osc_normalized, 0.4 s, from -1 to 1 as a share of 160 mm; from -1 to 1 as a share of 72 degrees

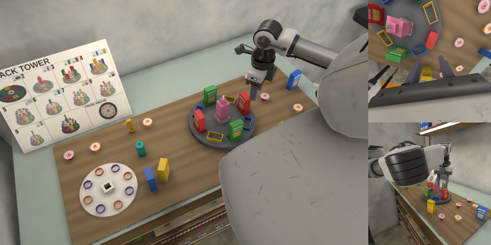R 608 -170 162, 0 0 -100, 57 -82 0, 44. Base. Camera 82 297 862, 58 -22 -78, -42 -91 -6

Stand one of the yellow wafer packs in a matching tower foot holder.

[-0.284, -0.081, -0.104, 0.002, 0.000, 0.384, 0.20, 0.000, 0.000, 0.000]
